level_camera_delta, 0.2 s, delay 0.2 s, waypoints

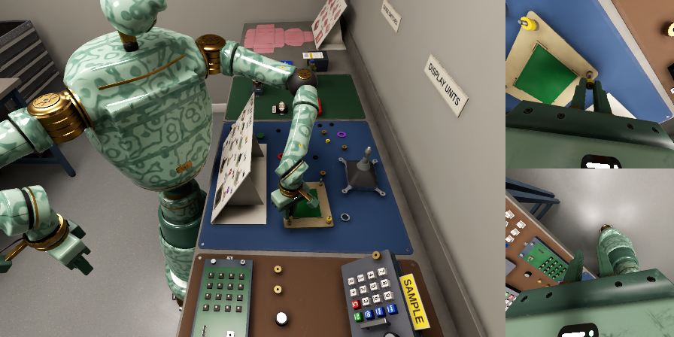R -416 596 300, 0 100 0, -87 0 50, 25. L 77 781 554, 1 100 0, -86 0 -50, 14. Base. Camera 848, -4 71 70, 100 5 0

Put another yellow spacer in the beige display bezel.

R500500500501500500500 L501506500500499501496 B500500499
